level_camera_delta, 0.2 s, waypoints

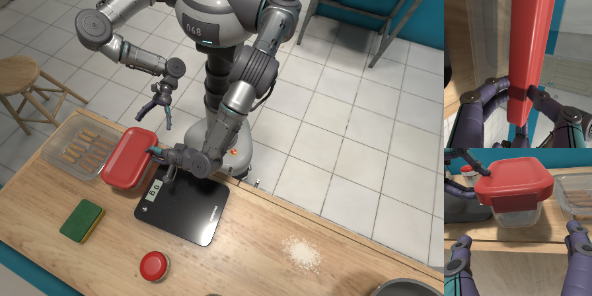R -203 592 381, -32 29 -90, -94 0 33, 83, tips 0 -50 96, 8 49 97, -8 49 97. L -191 572 271, -88 36 31, -34 -93 11, 11, tips 0 12 95, 8 -10 97, -8 -10 97. Camera 657, 0 89 45, 100 0 0

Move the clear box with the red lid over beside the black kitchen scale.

R499516496i500500500m500500500 L499517500500500500489t500467472i500531477m500531477
